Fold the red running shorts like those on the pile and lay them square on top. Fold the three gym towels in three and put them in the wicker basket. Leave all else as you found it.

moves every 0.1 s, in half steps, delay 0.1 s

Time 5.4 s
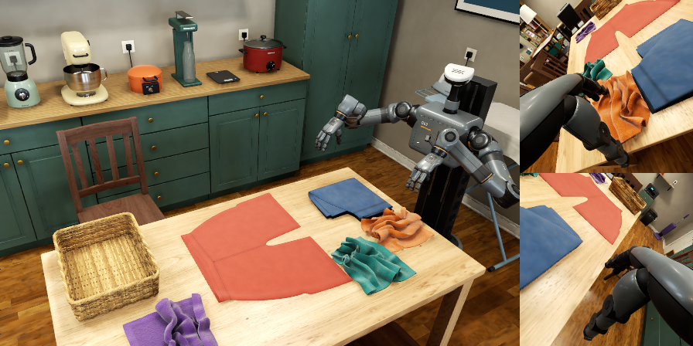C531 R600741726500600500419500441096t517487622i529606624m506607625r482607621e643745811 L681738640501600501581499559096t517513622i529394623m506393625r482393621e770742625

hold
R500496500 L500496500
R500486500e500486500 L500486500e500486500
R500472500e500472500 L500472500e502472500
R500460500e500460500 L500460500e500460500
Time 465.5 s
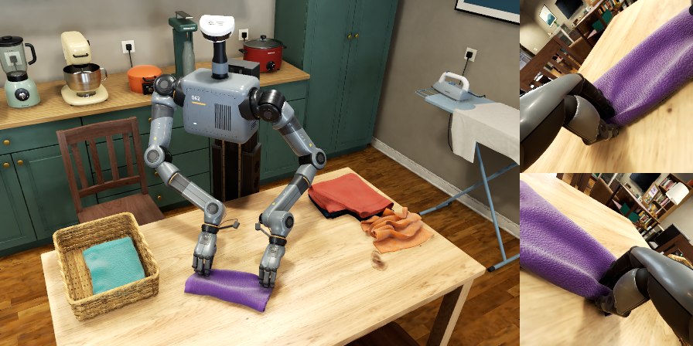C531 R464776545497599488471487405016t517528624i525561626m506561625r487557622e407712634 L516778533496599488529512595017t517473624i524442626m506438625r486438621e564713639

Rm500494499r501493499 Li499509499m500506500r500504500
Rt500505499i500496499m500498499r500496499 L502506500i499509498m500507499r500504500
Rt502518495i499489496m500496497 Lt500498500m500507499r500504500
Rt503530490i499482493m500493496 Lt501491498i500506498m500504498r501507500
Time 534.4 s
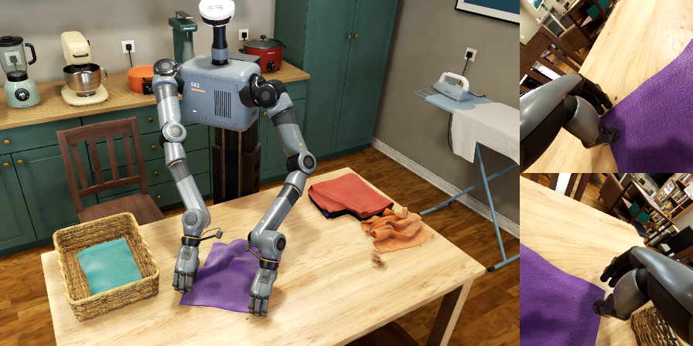C531 R454767517500600498478498402033t517522624i526571625m506572625r485573621e427679617 L509778505500600499527501596034t517479624i526428624m506429625r485428621e548699606

Rt500505500i500495500m500495500r500496500 Lt500496500i500504500m500505500r500505500
Rt500505500i499495500m500495500r500496500 Lt500495500i500504500m500505500r500505500
Rt500505500i499495500m500495500r500496500 Lt500495500i500504500m500505500r500505500
Rt500505500i499495500m500495500r500496500 Lt500495500i500504500m500505500r500505500
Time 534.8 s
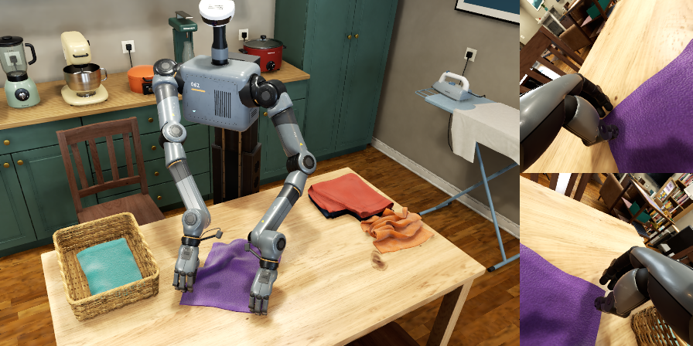C531 R454767517500600498478498402020t517528624i525565625m506566625r486567621e427679617 L509778505500600499527501596023t517474624i525433624m506435625r486435621e548699606

Rt500505500i499494500m500495500r500496500 Lt500495500i500504500m500505500r500505500
Rt500505500i499494500m500495500r500496500 Lt500495500i500504500m500505500r500505500
Rt500505500i499494500m500495500r500496500 Lt500495500i500504500m500505500r500505500
Rt500505500i499494500m500495500r500496500 Lt500495500i500505500m500505500r500505500
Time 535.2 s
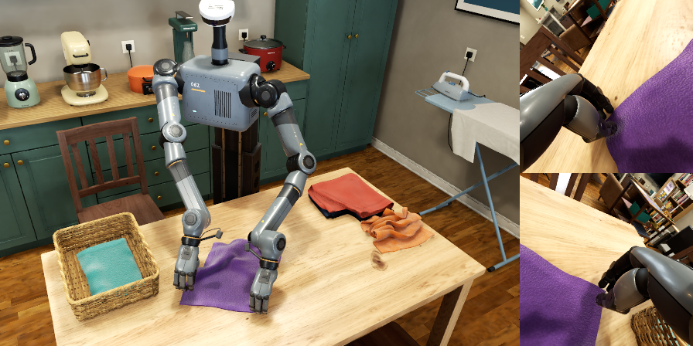C531 R454767517500600498478498402008t517534624i524558625m506559625r486562621e427679617 L509778505500600499527501596011t517468624i525438625m506441625r486441621e548699606

Rt500506500i499494500m500495500r500496500 Lt500495500i500505500m500505500r500505500
Rt500506500m500495500r500496500 Lt500495500i500505500m500506500r500505500
Rt500505498i500496498m500498499r501493500 Lt500495500i500505500m500506500r500505500
Rt501515495i499491496m500495498r501493500 Lt500495500i500505500m500506500r500505500
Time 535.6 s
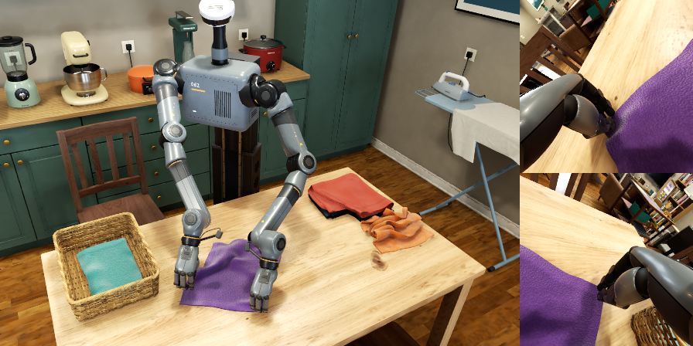C531 R454767517500600498478498402000t517540624i524553625m506553625r486557621e427679617 L509778505500600499527501596000t517462624i524444625m506448625r487447621e548699606

Rt502516494i499490496m500495498 Lt500495500i499505500r500505500
Rt501509497i500494498m500497499r500498500 Lt500494499i499506499m500503499
Rt501502499i500497499m500499500 Lt501492497m500504498
Lt502479492i499512495m500507496
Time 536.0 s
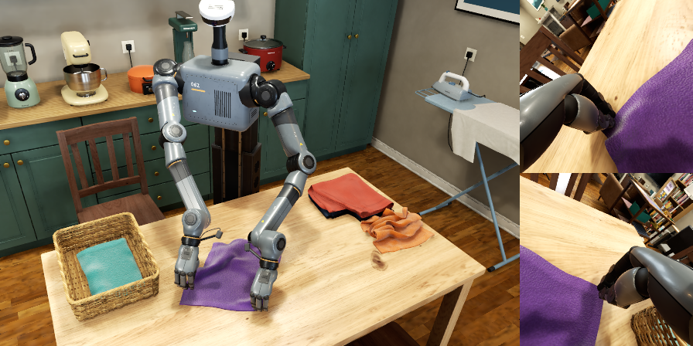C531 R454767517500600498478498402000t516543623i524552625m506551624r487551621e427679617 L509778505500600499527501596000t517459625i524448625m506451626r487452621e548699606

Lt504468484i499518491m500510494
Lt505465482i498520490m500511493
hold
Lt506468483m500511494
Ri500498499
hold
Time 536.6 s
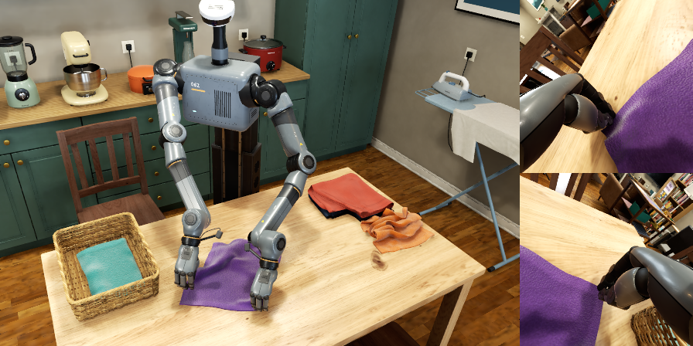C531 R454767517500600498478498402000t516541623i524552625m506551624r487551621e427679617 L509778505500600499527501596000t516455623i524449625m506451625r487453621e548699606

hold
Rt500503499
hold
hold
Rt501503499
hold
hold
hold
hold
hold
hold
hold
hold
hold
hold
hold
hold
hold
hold
hold
hold
hold
hold
hold
Ri500497499
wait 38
Ri500498499
hold
Rm500500499 Lt506469484i498519491
Rt500497500i500503501m500505501r500505501 L500496500t504480490i499511495m500503497r499494501
R500498500t500485501i501513501m500511501r499511501 L500490500t502505499i501492500m500489500r499484501
R500496500t500477501i502522501m500521501r498523501e485492491 L502488500t502522501i502482500m500477500r498475500
R500496500t500478500i502518500m500516500r498518500e483490490 L500486502t501526501i502480500m500477500r498477499
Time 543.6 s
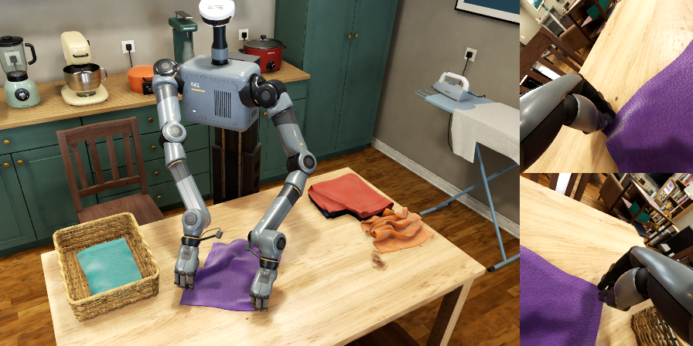C531 R454767517500600498478498402003t516537623i524557625m506556625r487556622e426679617 L509777505500600499527501596000t516455622i524446625m506448625r487446622e549699606

R498496500t500487499i501513499m500514499r499510499e487492493 L498486502t500523501i502483500
R500496500r499506499e490494495 L500486500i501490500m500492499
R500496500m500504500e492496497 L500488500r500498500
R500496500e492496497 L500488500r500499500
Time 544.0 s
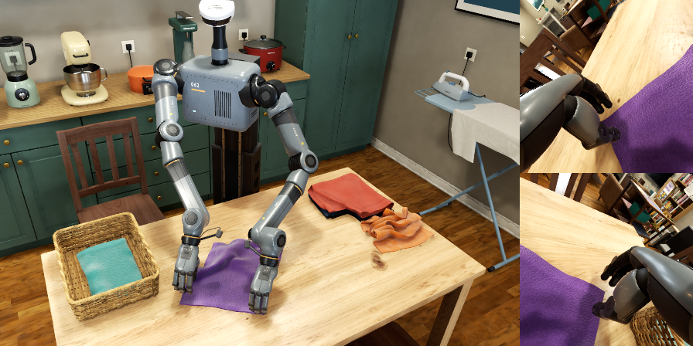C531 R454767517500600498478498402042t516517623i526576625m506575624r485574621e423677615 L509774505500600499527501596040t517481624i526425625m506425625r485424621e550698606

R500494500e492496497 L500488500
L500486500500498500500
R500496502 L500488500
R500496502 L500488500502498500500
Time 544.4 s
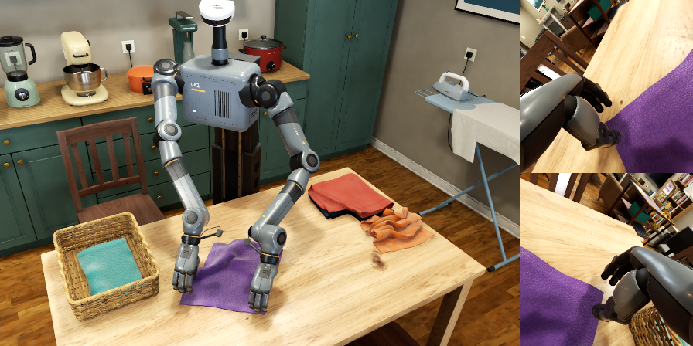C531 R453766517500600498478498402044t516516623i526577625m506577625r485577621e422677615 L509771505500600499527501596043t517483624i526423625m506423624r485423621e551698607

R498494500 L500488500
R500494500 L500488500
R500496500 L500492502
hold
